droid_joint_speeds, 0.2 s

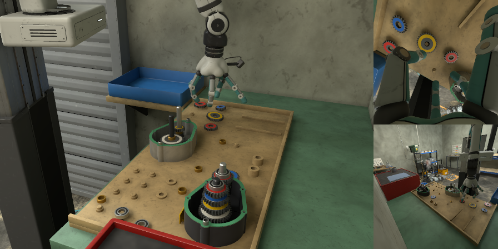R joints -8 48 107 6 28 127, 537 83 111, -6 4 -100, -56 -83 0, 72, tips 0 -44 147, 113 -36 129, 25 36 146, -26 35 146, -109 -35 133. Torso joints 837. Base. Camera 527 -1002 527, -6 90 -43, 100 6 0

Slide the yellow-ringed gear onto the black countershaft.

[-0.20, 0.42, -0.53, 0.15, 0.15, 0.46, 0.55, 0.000, 0.000, 0.000, 0.000, 0.000, 0.000, 0.000, 0.000, 0.000, 0.000, 0.000, 0.000, 0.000, 0.000, 0.000, 0.000, 0.000, 0.000, 0.00]
